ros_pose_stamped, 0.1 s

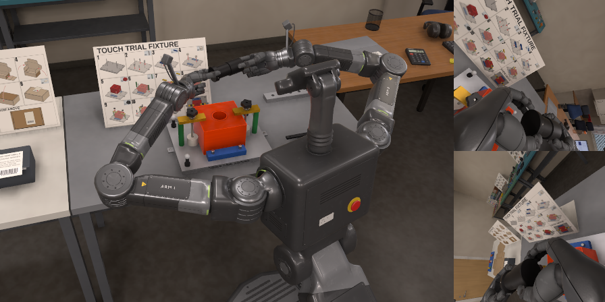R 499 -40 320, 0 100 0, 87 0 -50, 40, tips 14 19 124, 24 73 125, 7 74 125, -10 43 56, -22 42 51. L 498 57 319, 0 -100 0, -87 0 50, 43, tips 15 -18 124, 24 -75 125, 6 -76 125, -10 -40 60, -21 -40 54. Base. Camera -542 700 1084, 61 -42 -67, -54 -84 4
right_pose: {position: {x: 0.4994, y: -0.0401, z: 0.3195}, orientation: {x: -0.612, y: -0.355, z: -0.352, w: 0.612}}
right_gripper: {position: 0.0396}
right_thumb: {thumb_x: 0.0140, thumb_y: 0.0189, thumb_z: 0.1243}
right_index: {index_x: 0.0237, index_y: 0.0733, index_z: 0.1254}
right_middle: {middle_x: 0.0066, middle_y: 0.0735, middle_z: 0.1251}
right_ring: {ring_x: -0.0105, ring_y: 0.0426, ring_z: 0.0558}
right_little: {little_x: -0.0221, little_y: 0.0416, little_z: 0.0508}
left_pose: {position: {x: 0.4983, y: 0.0571, z: 0.3185}, orientation: {x: 0.612, y: -0.352, z: 0.354, w: 0.613}}
left_gripper: {position: 0.0425}
left_thumb: {thumb_x: 0.0154, thumb_y: -0.0179, thumb_z: 0.1242}
left_index: {index_x: 0.0243, index_y: -0.0747, index_z: 0.1252}
left_middle: {middle_x: 0.0059, middle_y: -0.0762, middle_z: 0.1250}
left_ring: {ring_x: -0.0099, ring_y: -0.0403, ring_z: 0.0601}
left_little: {little_x: -0.0210, little_y: -0.0403, little_z: 0.0544}
base: {forward: 0.0000, left: 0.0000, turn_left: 0.000}

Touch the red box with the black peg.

right_pose: {position: {x: 0.4993, y: -0.0398, z: 0.3203}, orientation: {x: -0.613, y: -0.354, z: -0.352, w: 0.613}}
right_gripper: {position: 0.0399}
right_thumb: {thumb_x: 0.0140, thumb_y: 0.0178, thumb_z: 0.1243}
right_index: {index_x: 0.0238, index_y: 0.0742, index_z: 0.1254}
right_middle: {middle_x: 0.0066, middle_y: 0.0746, middle_z: 0.1251}
right_ring: {ring_x: -0.0107, ring_y: 0.0428, ring_z: 0.0556}
right_little: {little_x: -0.0213, little_y: 0.0408, little_z: 0.0514}
left_pose: {position: {x: 0.4985, y: 0.0567, z: 0.3184}, orientation: {x: 0.612, y: -0.352, z: 0.354, w: 0.613}}
left_gripper: {position: 0.0277}
left_thumb: {thumb_x: 0.0183, thumb_y: -0.0518, thumb_z: 0.1140}
left_index: {index_x: 0.0221, index_y: -0.0572, index_z: 0.1212}
left_middle: {middle_x: 0.0058, middle_y: -0.0586, middle_z: 0.1199}
left_ring: {ring_x: -0.0100, ring_y: -0.0413, ring_z: 0.0576}
left_little: {little_x: -0.0207, little_y: -0.0404, little_z: 0.0534}
base: {forward: 0.0001, left: -0.0001, turn_left: 0.000}
